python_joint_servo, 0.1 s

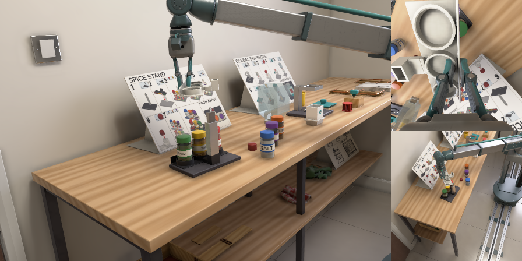R joints 41 104 243 238 0 -103 100, 739 -603 252, 1 0 -100, 63 -78 1, 10. Torso joints 623. Base. Camera 1442 120 391, -69 -67 -27, -68 73 -7
arm.servo_j([0.720, 1.814, 0.243, 0.238, 0.005, -1.805, 1.740])
arm.gripper.move(0.010)
torso.move(0.623)
base.move(0.000, 0.000, 0.000)

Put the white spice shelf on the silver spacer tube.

arm.servo_j([0.749, 1.820, 0.235, 0.229, 0.004, -1.819, 2.144])
arm.gripper.move(0.000)
